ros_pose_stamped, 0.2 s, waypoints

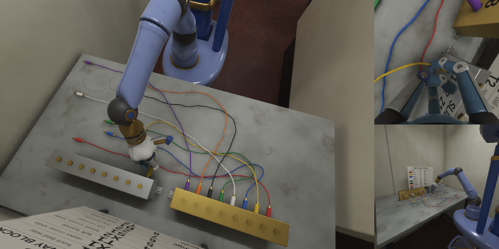R 668 69 58, 38 29 -88, 92 -12 37, 17, tips 0 28 102, 6 -8 139, -6 -9 138. Base. Camera 701 199 676, -34 -9 -94, -30 96 2
pose: {position: {x: 0.6677, y: 0.0687, z: 0.0584}, orientation: {x: 0.705, y: 0.663, z: 0.249, w: 0.025}}
gripper: {position: 0.0169}
thumb: {thumb_x: 0.0000, thumb_y: 0.0285, thumb_z: 0.1022}
index: {index_x: 0.0064, index_y: -0.0077, index_z: 0.1389}
middle: {middle_x: -0.0064, middle_y: -0.0088, middle_z: 0.1382}
base: {forward: 0.0000, left: 0.0000, turn_left: 0.000}

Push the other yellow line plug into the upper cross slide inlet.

pose: {position: {x: 0.6799, y: 0.0683, z: 0.0583}, orientation: {x: 0.707, y: 0.660, z: 0.252, w: 0.031}}
gripper: {position: 0.0166}
thumb: {thumb_x: 0.0000, thumb_y: 0.0284, thumb_z: 0.1005}
index: {index_x: -0.0106, index_y: 0.0013, index_z: 0.1319}
middle: {middle_x: 0.0076, middle_y: -0.0048, middle_z: 0.1332}
